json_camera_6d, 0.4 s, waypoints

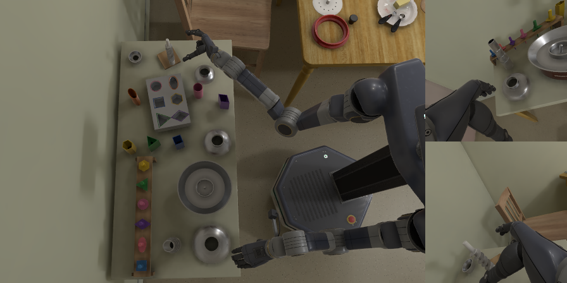R -101 -384 1471, -90 1 44, 11 -96 25, 96, tips 15 -12 123, 24 105 124, 6 106 125, -10 40 66, -22 39 59. L 131 374 1286, -1 25 97, 95 -29 8, 96, tips 15 12 123, 21 -106 124, 4 -106 125, -13 -107 122, -28 -104 102. Base. Camera 1499, 1 -25 -97
{"right": {"position": [-0.101, -0.384, 1.471], "rotation": [-0.428, -0.275, -0.861, 0.111, -0.961, 0.252], "gripper": 0.096, "thumb": [0.015, -0.012, 0.123], "index": [0.024, 0.105, 0.124], "middle": [0.006, 0.106, 0.125], "ring": [-0.010, 0.040, 0.066], "little": [-0.022, 0.039, 0.059]}, "left": {"position": [0.131, 0.374, 1.286], "rotation": [-0.305, -0.922, 0.238, 0.952, -0.294, 0.082], "gripper": 0.096, "thumb": [0.015, 0.012, 0.123], "index": [0.021, -0.106, 0.124], "middle": [0.004, -0.106, 0.125], "ring": [-0.013, -0.107, 0.122], "little": [-0.028, -0.104, 0.102]}, "base": [0.000, 0.000, 0.000]}

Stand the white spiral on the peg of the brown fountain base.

{"right": {"position": [-0.105, -0.383, 1.473], "rotation": [-0.429, -0.275, -0.860, 0.111, -0.961, 0.252], "gripper": 0.096, "thumb": [0.015, -0.007, 0.123], "index": [0.024, 0.099, 0.125], "middle": [0.006, 0.101, 0.125], "ring": [-0.010, 0.040, 0.066], "little": [-0.022, 0.039, 0.059]}, "left": {"position": [0.131, 0.375, 1.287], "rotation": [-0.305, -0.922, 0.237, 0.952, -0.294, 0.083], "gripper": 0.096, "thumb": [0.015, 0.012, 0.123], "index": [0.021, -0.106, 0.124], "middle": [0.004, -0.106, 0.125], "ring": [-0.013, -0.107, 0.122], "little": [-0.028, -0.104, 0.102]}, "base": [0.000, 0.000, 0.000]}
